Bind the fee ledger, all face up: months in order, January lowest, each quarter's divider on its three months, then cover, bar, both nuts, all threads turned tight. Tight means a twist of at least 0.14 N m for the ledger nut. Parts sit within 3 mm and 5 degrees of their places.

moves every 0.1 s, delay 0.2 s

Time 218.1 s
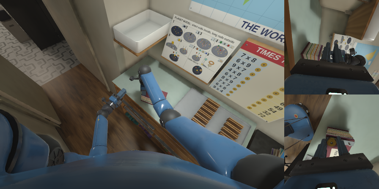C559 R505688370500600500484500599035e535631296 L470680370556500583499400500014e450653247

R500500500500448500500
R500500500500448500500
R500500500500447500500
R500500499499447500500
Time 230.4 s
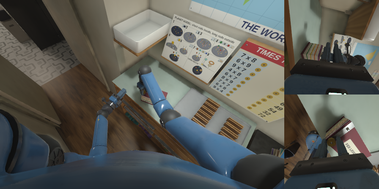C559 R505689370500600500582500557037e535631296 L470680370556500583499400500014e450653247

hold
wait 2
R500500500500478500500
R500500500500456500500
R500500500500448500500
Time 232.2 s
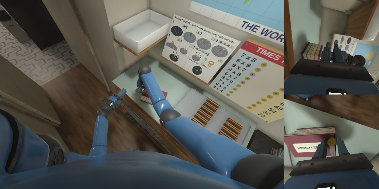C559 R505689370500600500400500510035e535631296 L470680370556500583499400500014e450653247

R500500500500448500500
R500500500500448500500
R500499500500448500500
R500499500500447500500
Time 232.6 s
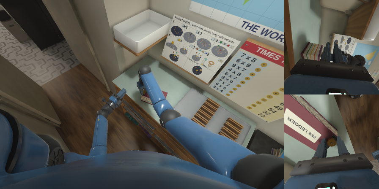C559 R505689370500600500418500443035e535631296 L470680370556500583499400500014e450653247

R500500500500447500500
R500500499500448500500
R500500499500448500500
R500500500500448500500
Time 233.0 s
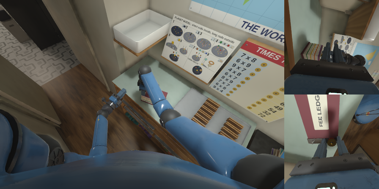C559 R505689370500600500484500401035e535631296 L470680370556500583499400500014e450653247

R500499500500448500500
R500499500500447500500
R500500500500451500465
R500500500500469500500
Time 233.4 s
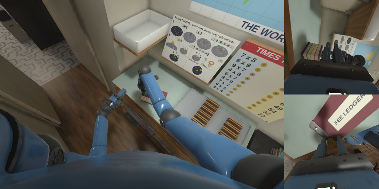C559 R505689370500600500559500419035e535631296 L470680370556500583499400500014e450653247

R500500500500488500500
hold
hold
hold
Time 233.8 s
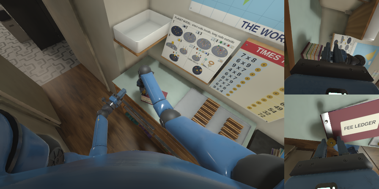C559 R505689370500600500590500457033e535631296 L470680370556500583499400500014e450653247

hold
hold
R500499500500521500500
R500499500500543500500
R500499500500550500500
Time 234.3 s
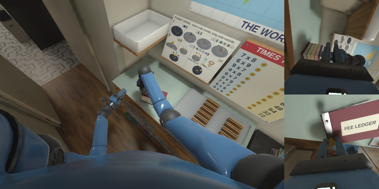C559 R505689370500600500590500457026e535631296 L470680370556500583499400500014e450653247

R500499500500550500500
R500499500500550500500
R500499500500550500500
R500499500500550500500
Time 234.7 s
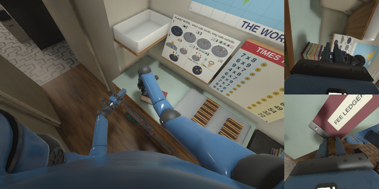C559 R505689370500600500532500405026e535631296 L470680370556500583499400500014e450653247

R500499500500550500500
R500499500500550500500
R500499500500550500500
R500499500500550500500
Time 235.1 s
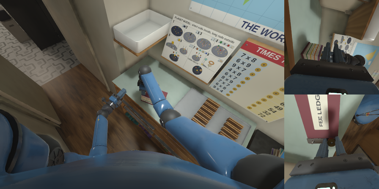C559 R505689370500600500457500410026e535631296 L470680370556500583499400500014e450653247

R500499500500550500500
R500499500499550500500
R500499500499550500500
R500499500500550499500
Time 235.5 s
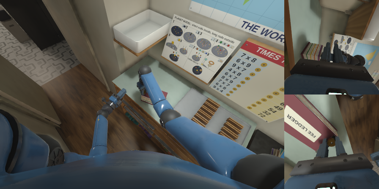C559 R505689370500600500410500455026e535631296 L470680370556500583499400500014e450653247

R501499500500550499500
R501499500500550500500
R501499500500548500500
R500499500500531500500
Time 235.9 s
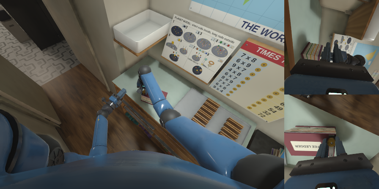C559 R505689370500600500404500529026e535631296 L470680370556500583499400500014e450653247

hold
hold
hold
R500500499500508499500
